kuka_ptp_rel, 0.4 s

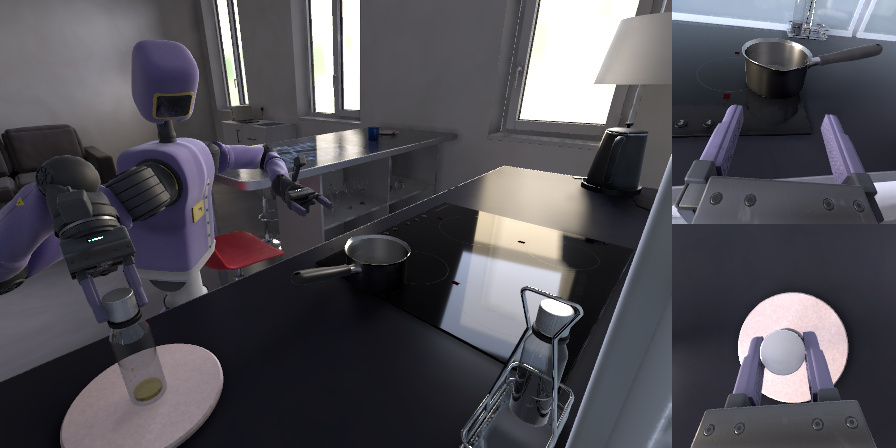R joints 120 128 -74 131 72 -97 38, 182 -461 160, 46 -47 -76, -71 -71 1, 32. L joints 81 59 -96 130 -25 -21 -81, 381 12 108, 61 -79 -10, -79 -61 -1, 68. Torso joints 346. Camera 461 -798 407, -3 92 -39, 100 3 -2

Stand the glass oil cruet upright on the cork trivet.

R: PTP_REL {A1 -0.01, A2 -0.02, A3 0.08, A4 0.13, A5 0.11, A6 -0.13, A7 0.14}
R: GRIP(67.6)
